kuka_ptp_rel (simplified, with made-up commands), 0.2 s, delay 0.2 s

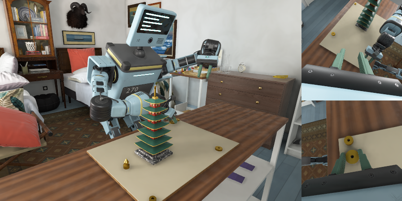R joints 100 32 -87 118 -104 50 -9, 400 41 28, -2 66 -75, 100 4 1, 35. L joints 144 49 -91 103 -60 62 -15, 532 122 314, 23 -63 -74, -94 -35 0, 37. Torso joints 362. Base. Camera 1113 -774 477, -72 64 -29, 66 75 2

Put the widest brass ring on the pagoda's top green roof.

R: PTP_REL {A1 3.00, A2 0.32, A3 0.72, A4 1.46, A5 2.08, A6 1.08, A7 2.10}
R: GRIP(27.6)
L: PTP_REL {A1 -0.06, A2 0.06, A3 -0.04, A4 0.12, A5 -0.05, A6 -0.08, A7 0.03}
